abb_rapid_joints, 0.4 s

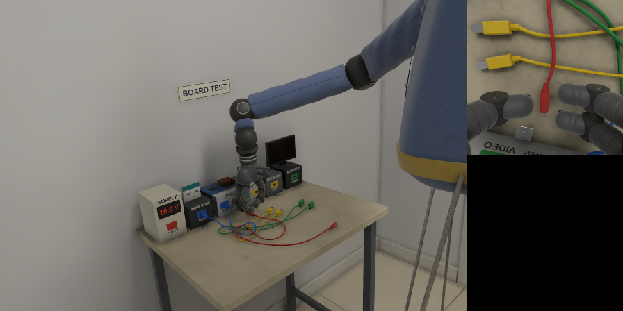R joints 56 41 -76 87 -79 -25 45, 740 -276 33, 0 0 -100, 7 100 -1, 22, tips 0 -23 158, 15 21 160, -15 22 160. Torso joints 914. Base. Camera 53 648 585, 60 -74 -29, -79 -60 -10
MoveAbsJ [56.2,40.7,-76.4,87.3,-79.2,-24.8,45.4], vmax, fine, tool0;
g_MoveTo 21.8;
Set_thumb [0.0,-23.0,158.3];
Set_index [15.2,21.2,160.0];
Set_middle [-15.2,21.6,159.8];
Set_torso [914.1];
Set_base [0.0,0.0,0.0];

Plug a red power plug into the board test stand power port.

MoveAbsJ [58.4,40.2,-83.0,85.2,-73.8,-22.6,45.0], vmax, fine, tool0;
g_MoveTo 22.0;
Set_thumb [0.0,-22.7,158.2];
Set_index [15.2,21.4,160.2];
Set_middle [-15.2,21.8,159.9];
